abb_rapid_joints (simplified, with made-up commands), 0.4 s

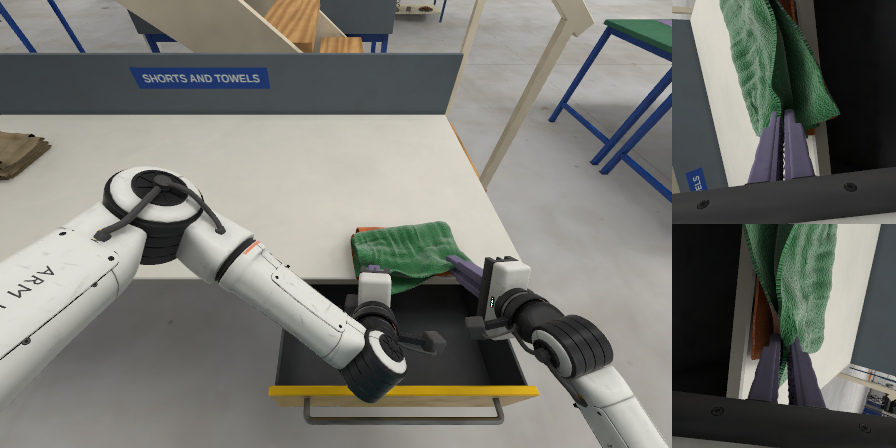R joints -20 26 -2 128 -164 48 -75, 466 -254 853, 82 15 -56, 57 0 82, 9. L joints 78 -5 -122 106 -164 91 37, 443 -80 856, 82 -14 -56, -57 0 -82, 3. Torso joints 390. Base. Head 0 49. Camera 148 0 1356, 65 0 -76, 0 -100 0
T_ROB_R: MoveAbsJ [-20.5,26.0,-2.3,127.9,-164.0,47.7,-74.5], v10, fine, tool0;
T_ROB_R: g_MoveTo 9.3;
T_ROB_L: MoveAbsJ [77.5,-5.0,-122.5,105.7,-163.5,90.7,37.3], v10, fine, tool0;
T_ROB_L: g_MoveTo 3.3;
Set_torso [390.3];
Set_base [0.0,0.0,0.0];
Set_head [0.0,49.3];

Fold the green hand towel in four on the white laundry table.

T_ROB_R: MoveAbsJ [-19.8,25.8,-2.5,127.2,-164.2,46.8,-74.7], v20, fine, tool0;
T_ROB_R: g_MoveTo 4.3;
T_ROB_L: MoveAbsJ [77.8,-4.9,-122.7,105.1,-164.1,90.3,37.2], v20, fine, tool0;
T_ROB_L: g_MoveTo 0.0;
Set_base [0.1,0.0,0.0];
